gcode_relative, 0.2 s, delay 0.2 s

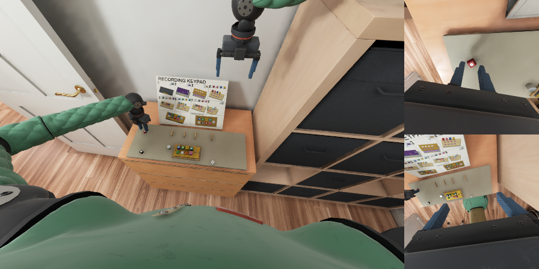R 637 -61 461, 0 0 -100, 0 -100 0, 110. L 626 421 49, -13 4 -99, -30 -95 0, 31. Camera 133 11 805, 54 5 -84, 10 -100 0

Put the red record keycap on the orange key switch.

T2 G91 G1 X-0.8 Y0.3 Z-8.0
